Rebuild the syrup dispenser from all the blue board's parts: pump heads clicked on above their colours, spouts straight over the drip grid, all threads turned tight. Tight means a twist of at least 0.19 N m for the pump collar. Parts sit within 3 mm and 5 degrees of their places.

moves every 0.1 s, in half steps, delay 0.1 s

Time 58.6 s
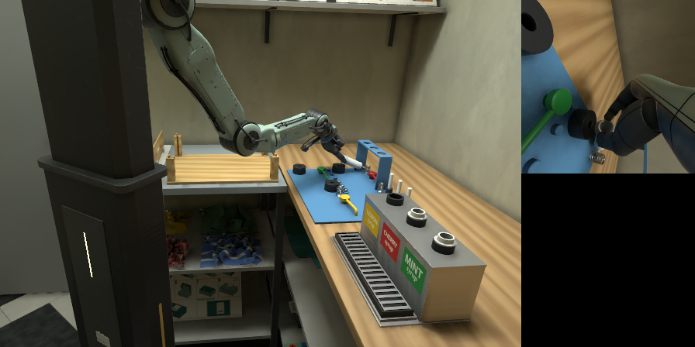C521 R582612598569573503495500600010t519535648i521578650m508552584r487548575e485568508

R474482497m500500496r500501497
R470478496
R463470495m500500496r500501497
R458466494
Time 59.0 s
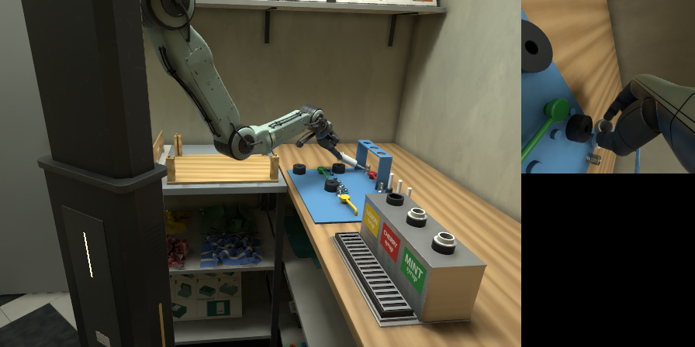C521 R577608597569572503495500600011t519535648i521578650m508552580r487549571e481570506

R458464494500500503500m500501497r500501497
R464460494501502508500
R482450490498506527500
R500440487498508547500t503516496m500502499r500501499
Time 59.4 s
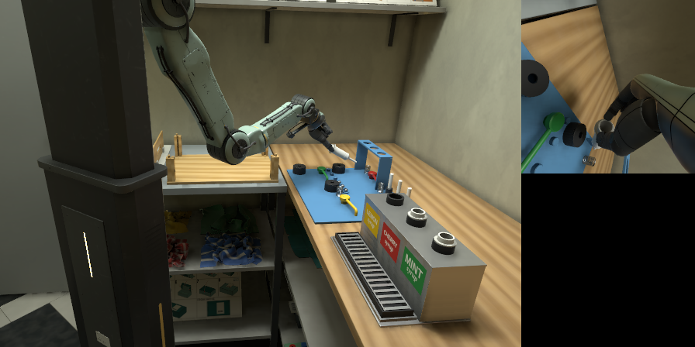C521 R567600595565576503496499600011t519535648i521578650m508553577r487550568e476573504

R511432486499510558500
R513432485501510562500
R511440486501508555500
R507454488500506541500
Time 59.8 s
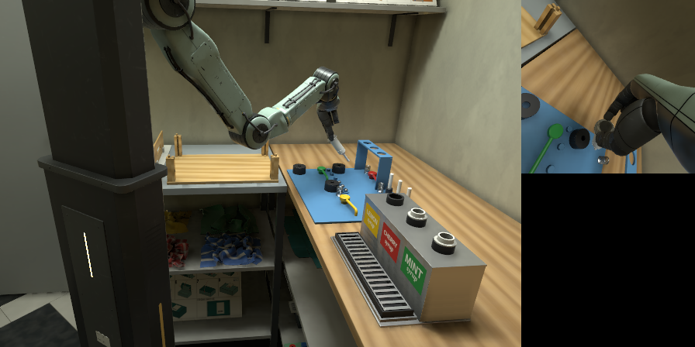C521 R568586592528596500503499600012t520535649i521578650m508554576r487551568e491563510

R504472493500504526500
hold
hold
hold
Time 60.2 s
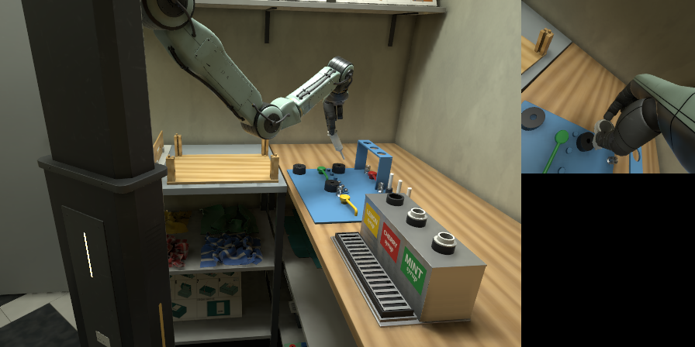C521 R568582591513599499505500600012t520535649i521578650m508554576r487551568e500556513

R503478484500502500500
R505458463500506503500
R509454435501514506500
R513458415499524507500
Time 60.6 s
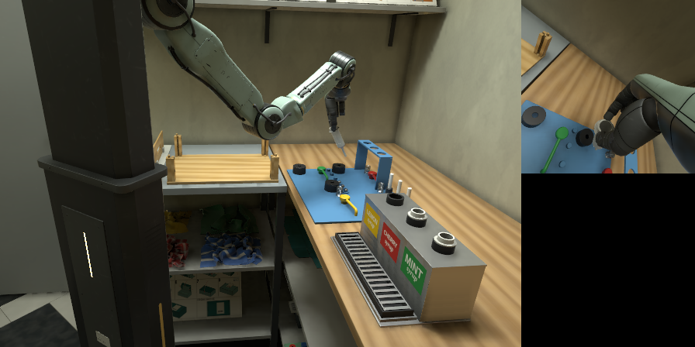C521 R568576585512599499509500600012t520535649i521578650m508554576r487551568e501556511

R515462403501530508500
R514468401502532510500
R513472402501534511500
R515476403503534513500
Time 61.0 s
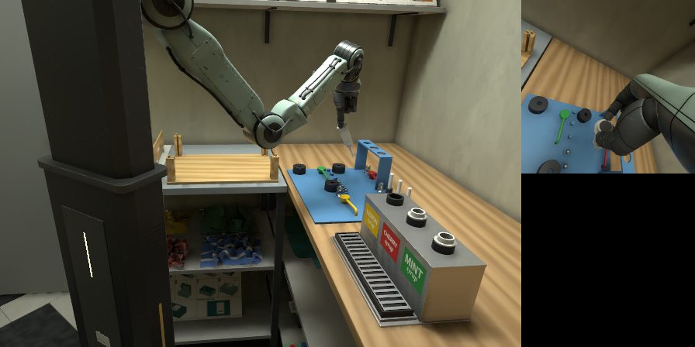C521 R571568564505600499531499595012t520535649i521578650m508554576r487551568e502560502

R515478406503534513500
R515482406503536513500
R514484411504536511500
R513484412505536509500
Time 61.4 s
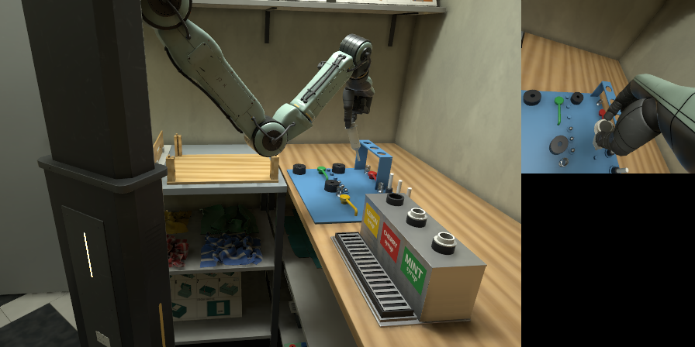C521 R574563544497600503556500583012t520535649i521578650m508554576r487551568e503563493

R511484414505536509500
R511486414505534509500
R513486415506534508500
R511486414508536506500
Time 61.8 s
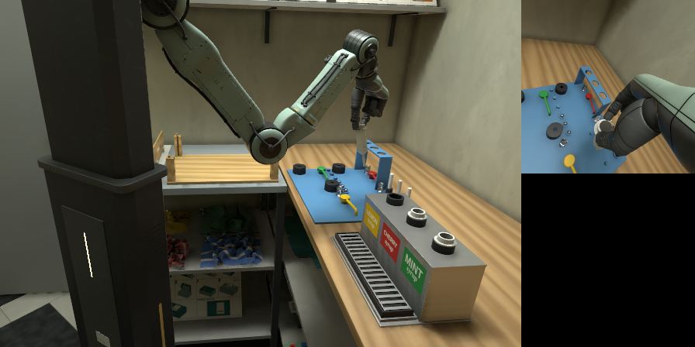C521 R577560525492599510576500565012t520535649i521578650m508554576r487551568e503564484

R510488412508536506500
R510490412508534506500
R511488411508534506500
R512488409509534505500
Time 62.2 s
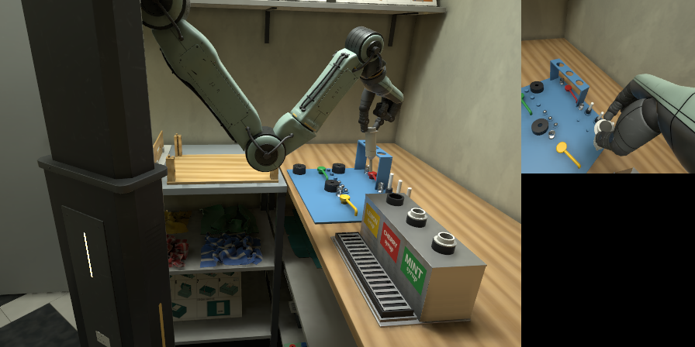C521 R579557505491598519591500542012t520535649i521578650m508554576r487551568e502566475

R513490405509534505500
R511490401509534505500
R510490397509534502500
R510492397507532501500
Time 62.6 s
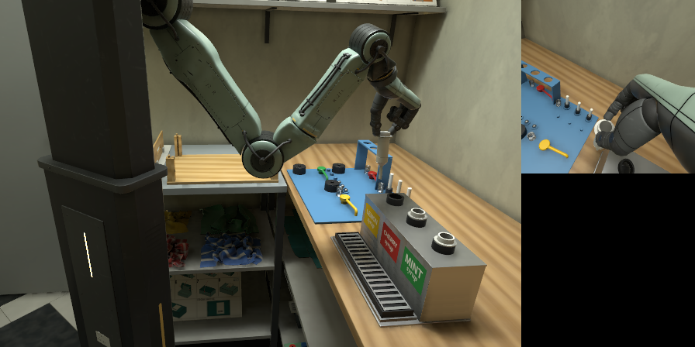C521 R582554484494595529599501517012t520535649i521578650m508554576r487551568e501566465

R510494405507528501500
R510498415507524501500
R509502435504516501500
R506506455501510498500
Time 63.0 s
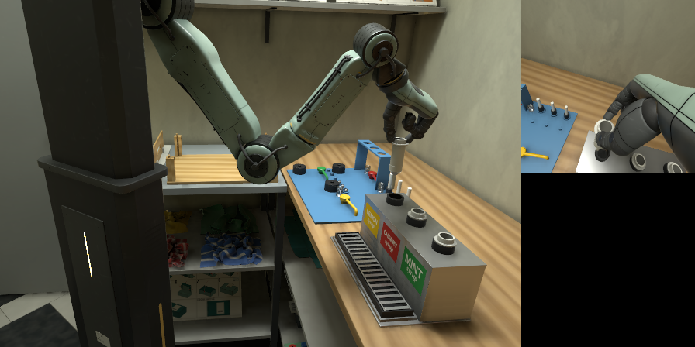C521 R584554464500593536600501497012t520535649i521578650m508554576r487551568e500566456

R502504478498506499500
hold
hold
R499500502500500500500
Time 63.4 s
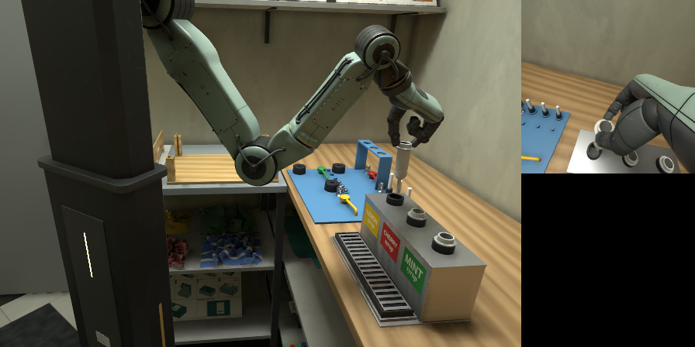C521 R585554460502593536600501493012t520535649i521578650m508554576r487551568e499566453

R500502500
R502510501504500501500
R502522501507498501500t503517495i501485496
R502538501506498499500
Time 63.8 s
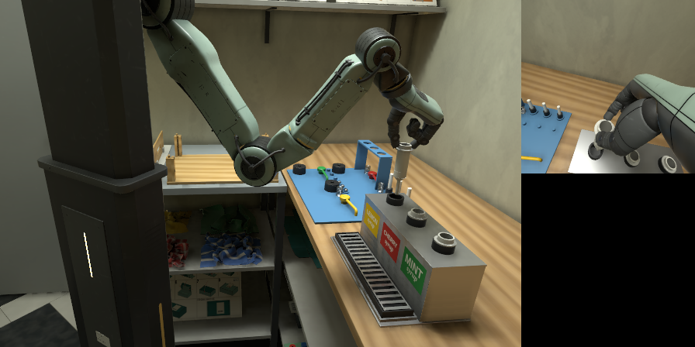C521 R585556460501593538600501493012t520535649i521578650m508554576r487551568e499567453

R499550502
R499548502
R500540500
R500536500
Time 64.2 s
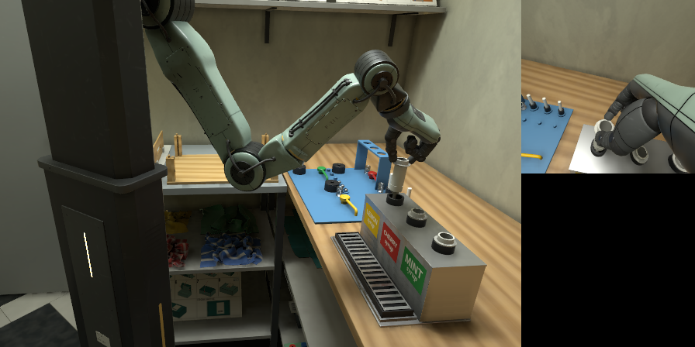C521 R585566461501592540600501494012t521536648i520579650m508554576r487551568e493570454

R500538500
R500548500
R499558502t501516496
R499558502
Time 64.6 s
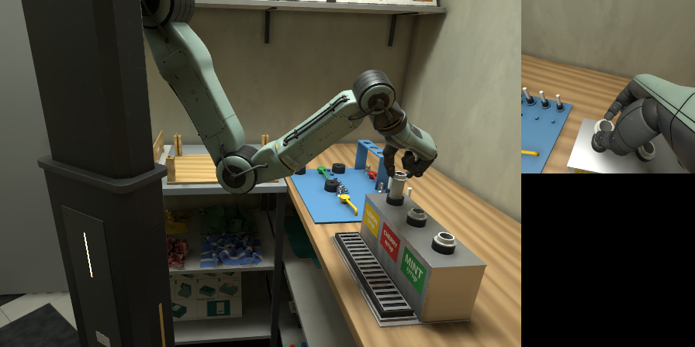C521 R585576460501592540600502494012t521536648i520579650m508554576r487551568e488573456

R497550500
R498538499
R500524500
R500512500
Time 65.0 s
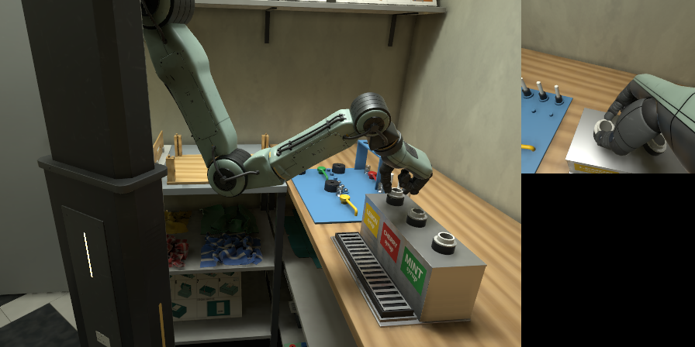C521 R585586460501592540600501494012t521536649i520579650m508554576r487551568e483576458

hold
hold
R500502500t500512497i502488497
Rt500504499i501496499
R500500500t500499500i500501500
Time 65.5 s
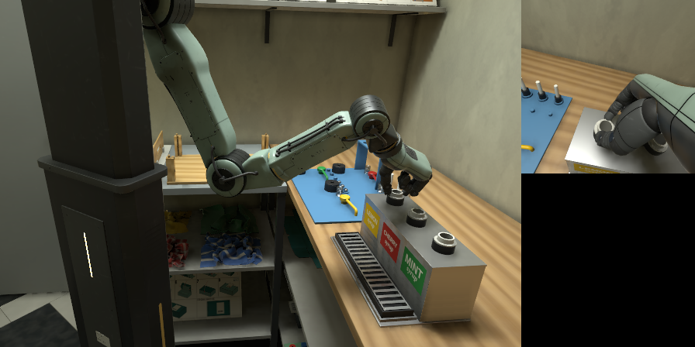C521 R585586460502592540600501494012t521535649i520579650m508554576r487551568e482576458

R499496502
R499476502t500499500i499501500
R500454500497500500500
R500444503487500500500t500497500i499503500
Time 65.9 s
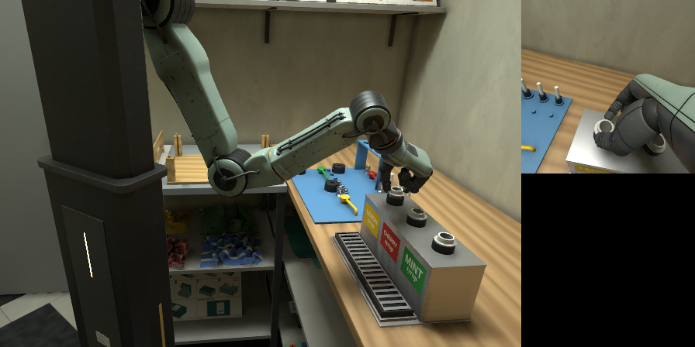C521 R585583461501592539600501494015t521533649i520581650m508554576r487551568e483576458

R499448504476500498500t500492500i499507500m500499504r500499503
R499454507468500497500t499493500m500498508r500498507
R501458508466500498500i500503500m500498509r500497508
R499460507468500497500m500499509r500498508
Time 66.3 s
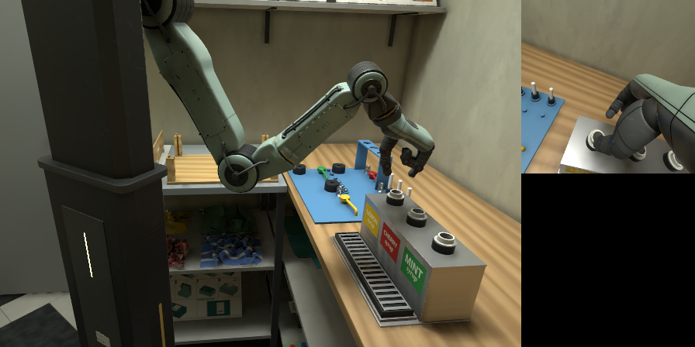C521 R585572461503598521600498494024t520527649i519587650m508553581r487550572e488574459

R499464504471500497500r500499505
R500470503478500498500i500499500m500500503r500500504
R499476504486500499500m500500502
R499486502493502499500
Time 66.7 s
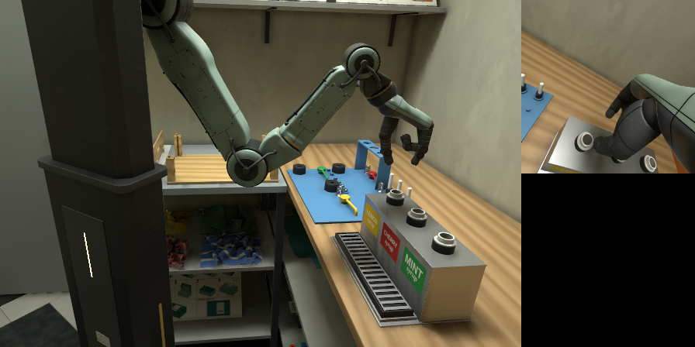C521 R585565461505600502600495494024t520526649i520587650m508552588r487548579e493572464

hold
R500500500
hold
R500498500
R500488500e502488501
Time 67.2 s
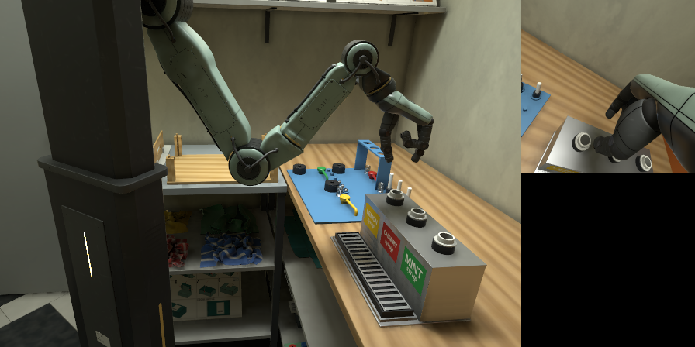C521 R585564461505600500600495493024t520526649i520587650m508552589r487548580e494571465

R500474500e500472500
R500462500e500460500
R500460500e500458500
R499466502e499464502
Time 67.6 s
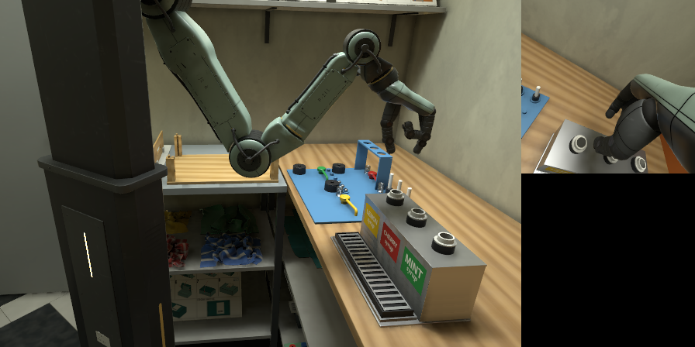C521 R585557461505600500600495493024t520526649i520587650m508552589r487548580e494566464

R499482502e499480502
hold
hold
hold
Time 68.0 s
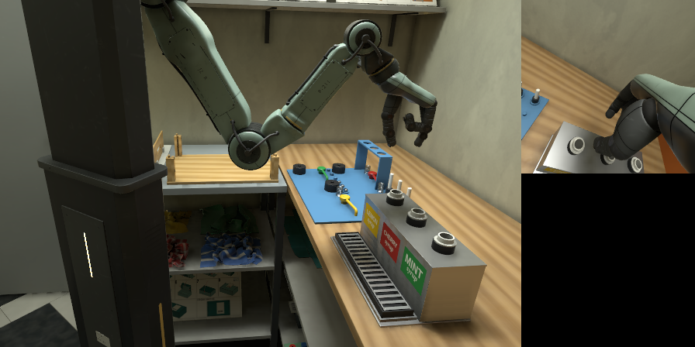C521 R585554461505600500600495493024t520526649i520587650m508552589r487548580e494561465

hold
B500500498
B500500491
B500500480
B500500469
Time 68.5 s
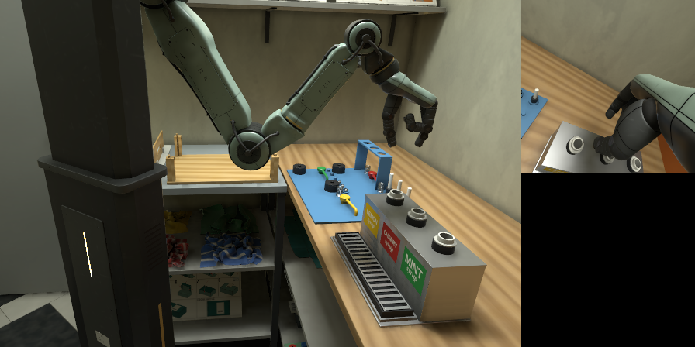C521 R585554459505600500600495492024t520526649i520587650m508552589r487548580e494561464

B500500459
R500500497 B500500450
R500500497 B500500444
B500500442
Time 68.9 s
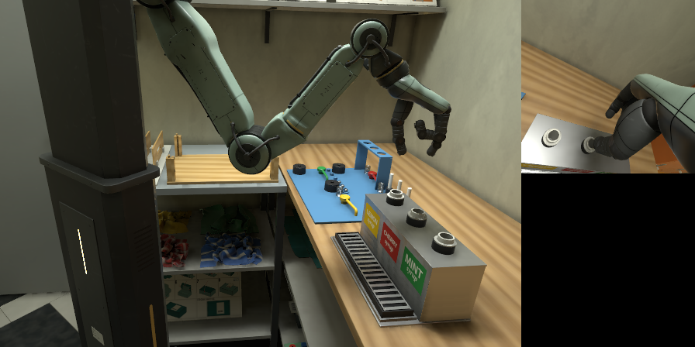C521 R585554441505600499598495480024t520526649i520587650m508552589r487548580e495561457

B500500441
B500500443
B500500448
B500500455
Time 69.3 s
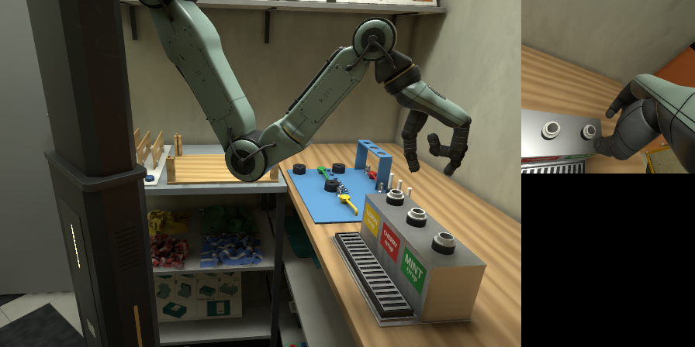C521 R580554414505600499593495463024t520526649i520587650m508552589r487548580e494561445

B500500464
B500500475
R500498503 B500500487
R502500504 B504500495
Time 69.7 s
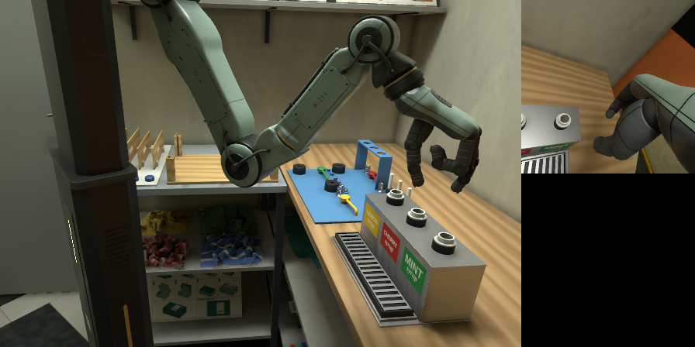C521 R575554397505600498588495453024t520526649i520587650m508552589r487548580e493561438

B515500497
B529500495
B538500492
B539500491
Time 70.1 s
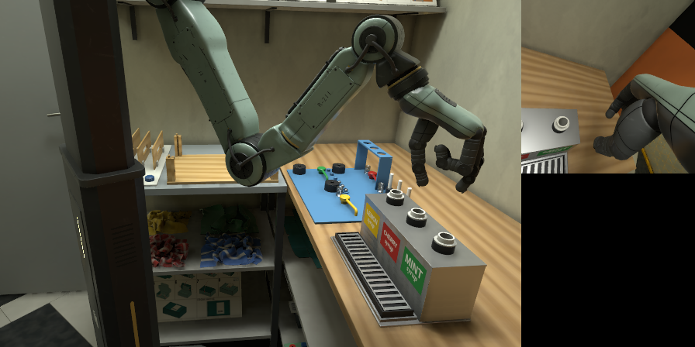C521 R578553398506600498587494451024t520526649i520587650m508552589r487548580e498561441

R503500503 B533500493
B521500495
hold
hold
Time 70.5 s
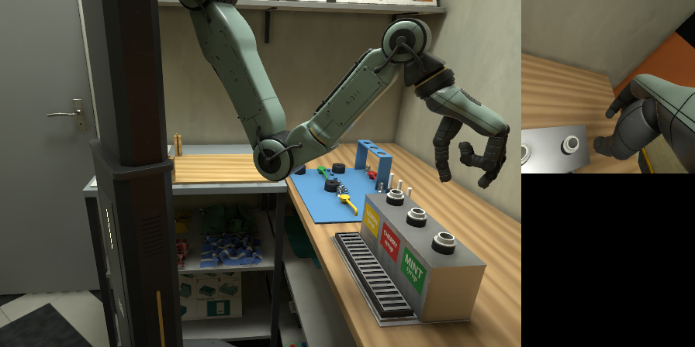C521 R591554405504600497586495449024t520526649i520587650m508552589r487548580e510561448

R494498498500498500500
hold
hold
hold
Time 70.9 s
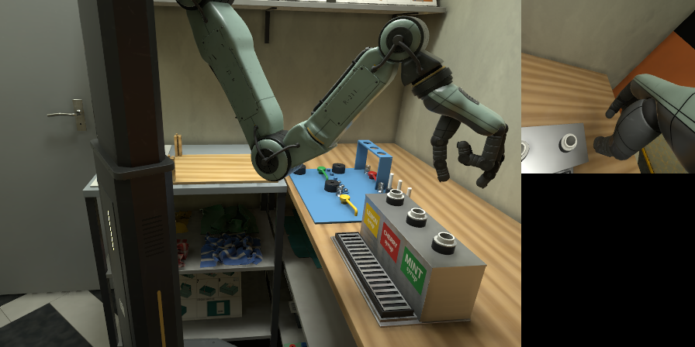C521 R589553404505600498586495450024t520526649i520587650m508552589r487548580e510561448

hold
R497498497
hold
hold
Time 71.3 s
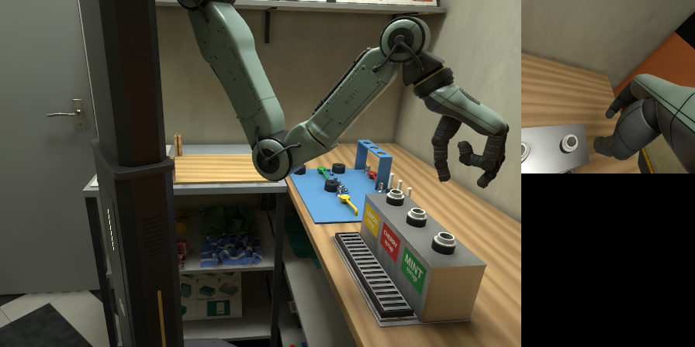C521 R590554404505600498586495450024t520526649i520587650m508552589r487548580e510561448

Ri499501500
Rt499492501i499510501
Rt499479502i499519502
Rt500469500i500531499
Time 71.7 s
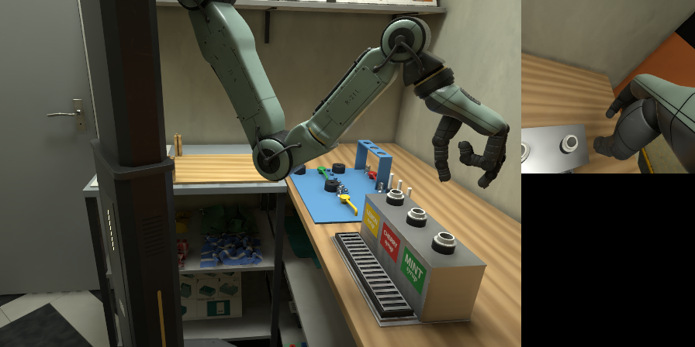C521 R590554404504600498587495450026t520525649i519589650m508552589r487548580e510561448

Rt500470498i501529497
Rt500479497
hold
hold
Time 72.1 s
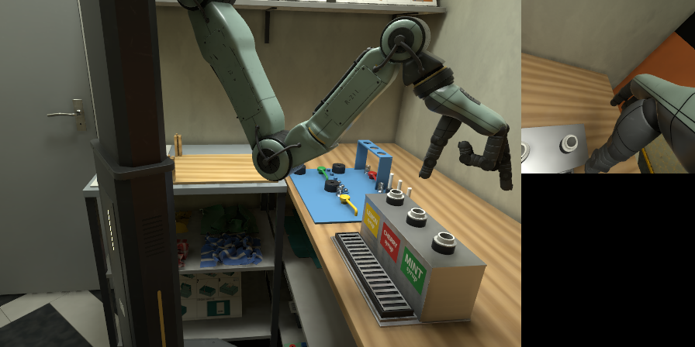C521 R590554404504600498587495450078t519490648i519623649m508552589r487548580e510561448

hold
R497510526t500507501i500497501
R495522553t500511501i500494501
R492532576500502500500t500513501i500491501
